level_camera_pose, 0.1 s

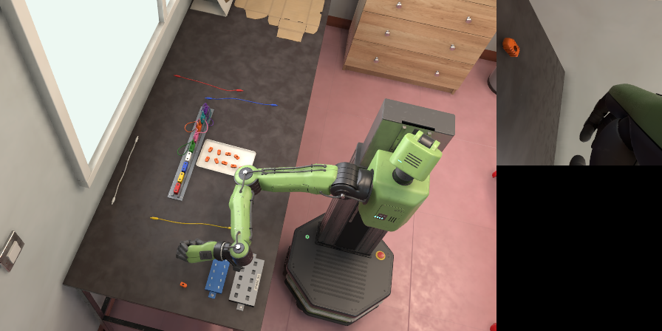R -100 1571 663, -54 51 67, -83 -17 -54, 9, tips 17 30 106, 17 65 108, 7 44 74, -10 40 66. Base. Camera 1669, 6 84 53, 100 -7 0
R475893416446551567417483446009t500500500i500500500m500500500r500500500 B500500500

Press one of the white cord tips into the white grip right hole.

R475893416446551567417483447010i500501500m500500499 B543498445
